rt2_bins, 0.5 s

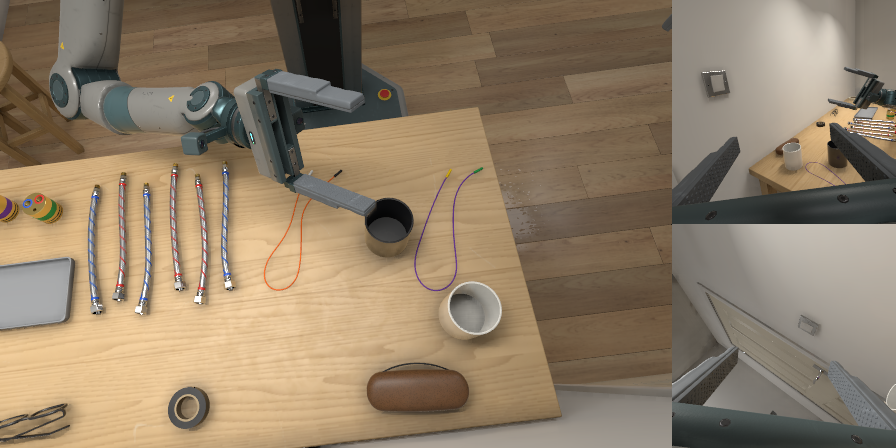R 621 22 321, 59 73 35, 48 4 -88, 128. L 536 481 316, 63 -77 -7, -77 -64 2, 128. Camera 853 -1 751, -34 -2 -94, 11 99 -6

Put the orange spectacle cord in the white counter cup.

0 157 141 85 82 183 85 0 128 128 128 128 128 128 0
